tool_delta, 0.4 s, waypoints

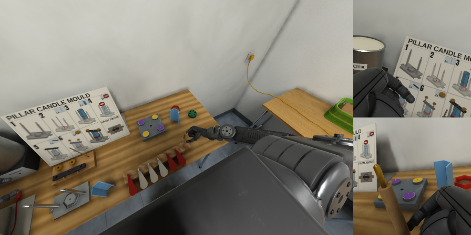R 52 555 271, -72 59 -38, -46 0 89, 5, tips 12 26 105, 13 51 106, 5 37 63, -8 34 56, -18 33 51. L -497 404 41, 45 58 69, 84 -1 -54, 30, tips 13 -10 105, 13 -69 106, 6 -37 62, -8 -34 56, -18 -33 50. Base. Head -27 54. Camera 655, 0 80 59, 100 0 0

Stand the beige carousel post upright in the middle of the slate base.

R503500498500500500495t501512496i502488496m500500497r500500497l501500498 L500500500t500500500i499500500m500499500r500500500l500500500 B500500500
